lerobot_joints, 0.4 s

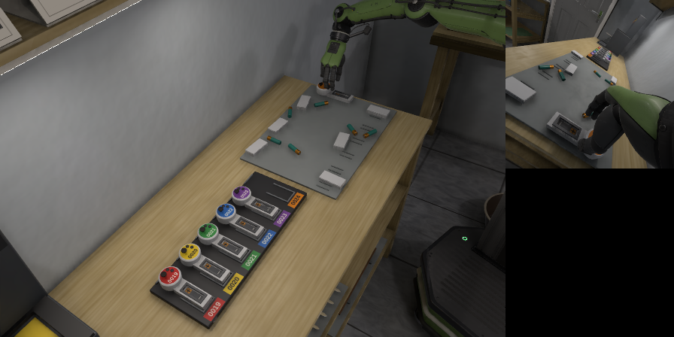R joints -56 83 27 77 68, 175 -713 69, 0 5 -100, 94 34 2, 46, tips 15 16 124, 23 77 126, 7 77 126, -10 40 66. Torso joints 628. Base. Camera 1158 165 918, -41 -59 -70, -79 61 -5
{"j1.pos": -55.9, "j2.pos": 82.9, "j3.pos": 26.7, "j4.pos": 77.4, "j5.pos": 68.4, "grip.pos": 48, "thumb_x.pos": 14.9, "thumb_y.pos": 15.7, "thumb_z.pos": 124.3, "index_x.pos": 23.5, "index_y.pos": 77.1, "index_z.pos": 125.9, "middle_x.pos": 6.8, "middle_y.pos": 76.9, "middle_z.pos": 125.5, "ring_x.pos": -9.8, "ring_y.pos": 40.2, "ring_z.pos": 66.1, "t1.pos": 628.1, "forward.pos": 0.0, "left.pos": 0.0, "turn_left.pos": 0.0}

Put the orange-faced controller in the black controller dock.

{"j1.pos": -56.4, "j2.pos": 80.9, "j3.pos": 32.3, "j4.pos": 68.8, "j5.pos": 66.0, "grip.pos": 49, "thumb_x.pos": 15.0, "thumb_y.pos": 15.1, "thumb_z.pos": 124.4, "index_x.pos": 23.5, "index_y.pos": 77.0, "index_z.pos": 125.9, "middle_x.pos": 6.8, "middle_y.pos": 76.9, "middle_z.pos": 125.5, "ring_x.pos": -9.8, "ring_y.pos": 40.2, "ring_z.pos": 65.8, "t1.pos": 625.8, "forward.pos": 0.0, "left.pos": 0.0, "turn_left.pos": 0.0}
